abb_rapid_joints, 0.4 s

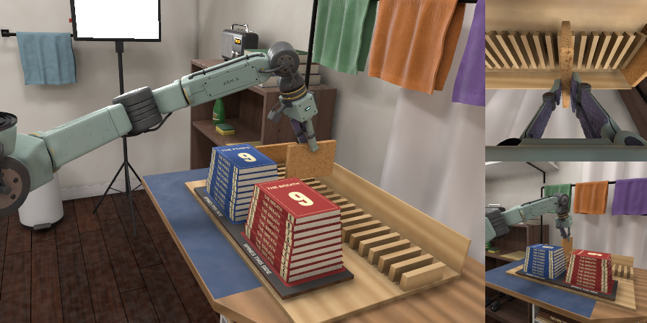R joints -37 97 69 61 -75 -88 -23, 957 78 190, 44 0 -90, 0 100 0, 14. Torso joints 603. Base. Camera 339 -748 526, 42 83 -36, 90 -43 5
MoveAbsJ [-36.9,97.3,69.3,61.3,-75.5,-87.8,-23.2], vmax, fine, tool0;
g_MoveTo 14.2;
Set_torso [603.4];
Set_base [0.0,0.0,0.0];

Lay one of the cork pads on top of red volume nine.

MoveAbsJ [-41.9,99.6,66.7,72.9,-76.5,-89.4,-21.6], vmax, fine, tool0;
g_MoveTo 6.8;
Set_base [0.0,0.1,0.0];
